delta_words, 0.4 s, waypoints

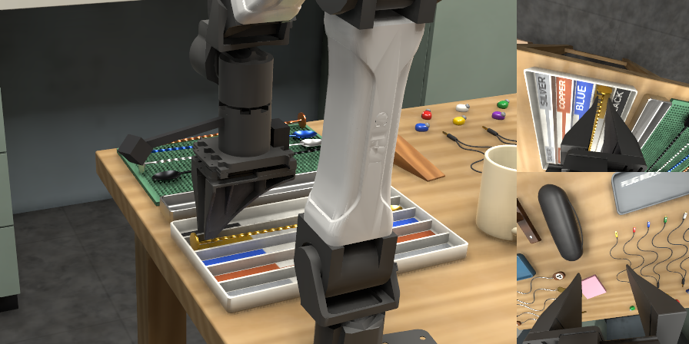R 571 382 1150, 3 100 1, -94 4 -34, 75. L -42 464 850, 1 100 0, -42 0 91, 16. Camera 500, 1 42 91, 100 -3 0

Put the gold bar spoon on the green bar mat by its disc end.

L left 1 down 18 tipaway 1
